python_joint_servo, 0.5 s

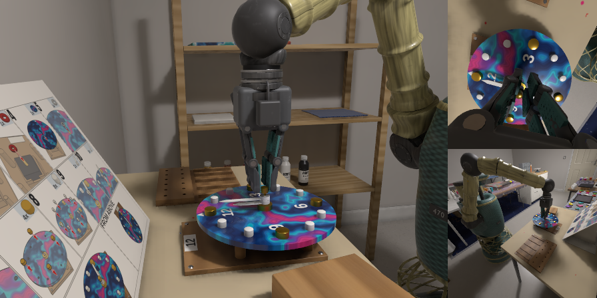R joints 154 -9 29 86 -6 -68 128, 709 114 103, -1 -1 -100, -100 10 1, 12. Torso joints 246. Camera 889 598 284, -23 -94 -25, -97 24 -2
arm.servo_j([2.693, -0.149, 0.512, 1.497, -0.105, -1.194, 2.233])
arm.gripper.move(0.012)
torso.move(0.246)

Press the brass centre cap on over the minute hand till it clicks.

arm.servo_j([2.691, -0.154, 0.513, 1.499, -0.103, -1.188, 2.235])
arm.gripper.move(0.008)
